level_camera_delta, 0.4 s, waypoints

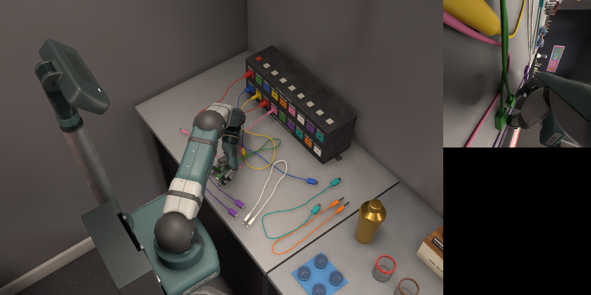R -105 1484 1028, -68 62 -39, 50 0 -87, 25, tips 13 19 124, 15 75 126, 6 44 74. Base. Camera 1497, -5 78 62, 100 6 0

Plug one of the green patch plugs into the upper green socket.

R515502509500503500493t503505501i500495500m500500500 B500500500
